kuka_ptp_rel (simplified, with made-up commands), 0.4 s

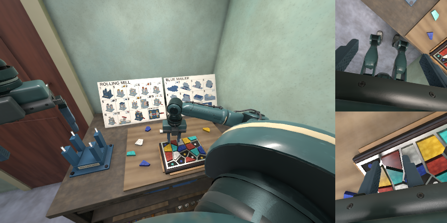R joints 27 66 -32 116 70 -97 76, 376 -344 71, 0 0 -100, -63 -78 0, 39. L joints 112 21 -85 94 -68 101 -104, 414 44 336, 0 0 -100, 0 -100 0, 110. Torso joints 408. Base. Head -41 35. Camera 96 -58 533, 62 -54 -57, -66 -75 0

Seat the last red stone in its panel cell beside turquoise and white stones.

R: PTP_REL {A1 -0.71, A2 -0.24, A3 -0.37, A4 -0.43, A5 -0.81, A6 0.91, A7 -0.25}
R: GRIP(10.2)
